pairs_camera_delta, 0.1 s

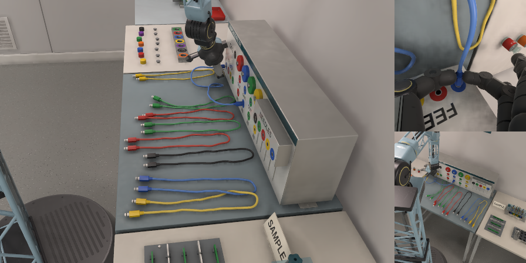R 91 -269 1431, 29 31 91, -22 -90 38, 9, tips 0 -18 158, 30 96 176, 0 14 161, -30 93 177. Camera 1566, 3 -79 -62

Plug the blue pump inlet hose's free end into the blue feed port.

position x=+9 y=-1 z=+1 rotation rx=+0.1 ry=+0.2 rz=+0.0 grip=-9 thumb thumb_x=+0 thumb_y=+18 thumb_z=-11 index index_x=+0 index_y=+0 index_z=+0 middle middle_x=+0 middle_y=-29 middle_z=-19 ring ring_x=+0 ring_y=+1 ring_z=-1
